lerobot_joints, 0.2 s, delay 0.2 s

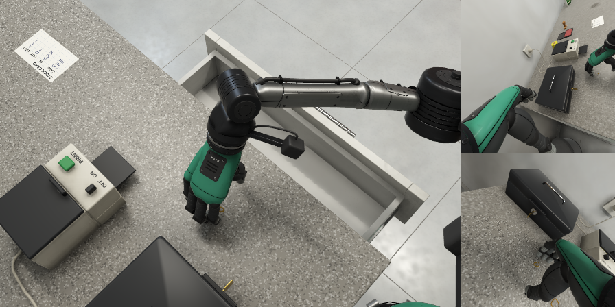R joints 58 55 -31 81 85 -88 -42, 550 -352 937, -9 -10 -99, 57 81 -13, 63, tips 15 8 125, 21 86 125, 4 86 125, -12 87 122, -28 89 109. L joints 131 13 -83 98 87 -96 85, 424 -78 1175, 0 0 -100, -100 0 0, 96, tips 15 12 123, 21 -106 124, 4 -106 125, -13 -107 122, -28 -104 102. Torso joints 230. Camera 496 -63 1721, 5 -43 -90, -100 1 -6
{"right_j1.pos": 58.3, "right_j2.pos": 55.3, "right_j3.pos": -31.2, "right_j4.pos": 80.5, "right_j5.pos": 84.7, "right_j6.pos": -87.8, "right_j7.pos": -41.9, "right_grip.pos": 66, "right_thumb_x.pos": 14.9, "right_thumb_y.pos": 7.8, "right_thumb_z.pos": 124.5, "right_index_x.pos": 20.8, "right_index_y.pos": 85.9, "right_index_z.pos": 125.0, "right_middle_x.pos": 4.0, "right_middle_y.pos": 85.9, "right_middle_z.pos": 125.2, "right_ring_x.pos": -12.4, "right_ring_y.pos": 86.6, "right_ring_z.pos": 121.7, "right_little_x.pos": -27.6, "right_little_y.pos": 88.6, "right_little_z.pos": 108.9, "left_j1.pos": 131.2, "left_j2.pos": 13.1, "left_j3.pos": -83.4, "left_j4.pos": 98.4, "left_j5.pos": 87.0, "left_j6.pos": -96.2, "left_j7.pos": 84.9, "left_grip.pos": 100, "left_thumb_x.pos": 15.1, "left_thumb_y.pos": 12.0, "left_thumb_z.pos": 123.1, "left_index_x.pos": 21.1, "left_index_y.pos": -105.7, "left_index_z.pos": 124.2, "left_middle_x.pos": 4.0, "left_middle_y.pos": -106.2, "left_middle_z.pos": 125.3, "left_ring_x.pos": -12.5, "left_ring_y.pos": -106.9, "left_ring_z.pos": 121.6, "left_little_x.pos": -28.1, "left_little_y.pos": -104.4, "left_little_z.pos": 102.2, "t1.pos": 229.8}

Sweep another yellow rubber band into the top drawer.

{"right_j1.pos": 58.2, "right_j2.pos": 54.1, "right_j3.pos": -32.0, "right_j4.pos": 78.8, "right_j5.pos": 83.6, "right_j6.pos": -86.3, "right_j7.pos": -43.6, "right_grip.pos": 66, "right_thumb_x.pos": 15.5, "right_thumb_y.pos": 7.5, "right_thumb_z.pos": 124.3, "right_index_x.pos": 20.8, "right_index_y.pos": 85.6, "right_index_z.pos": 125.9, "right_middle_x.pos": 4.1, "right_middle_y.pos": 85.3, "right_middle_z.pos": 125.2, "right_ring_x.pos": -12.5, "right_ring_y.pos": 86.5, "right_ring_z.pos": 121.7, "right_little_x.pos": -27.5, "right_little_y.pos": 88.7, "right_little_z.pos": 108.9, "left_j1.pos": 131.1, "left_j2.pos": 12.9, "left_j3.pos": -83.4, "left_j4.pos": 98.1, "left_j5.pos": 87.0, "left_j6.pos": -96.2, "left_j7.pos": 84.8, "left_grip.pos": 100, "left_thumb_x.pos": 15.1, "left_thumb_y.pos": 12.0, "left_thumb_z.pos": 123.1, "left_index_x.pos": 21.1, "left_index_y.pos": -105.7, "left_index_z.pos": 124.2, "left_middle_x.pos": 4.0, "left_middle_y.pos": -106.2, "left_middle_z.pos": 125.3, "left_ring_x.pos": -12.5, "left_ring_y.pos": -106.9, "left_ring_z.pos": 121.6, "left_little_x.pos": -28.1, "left_little_y.pos": -104.4, "left_little_z.pos": 102.2, "t1.pos": 229.7}
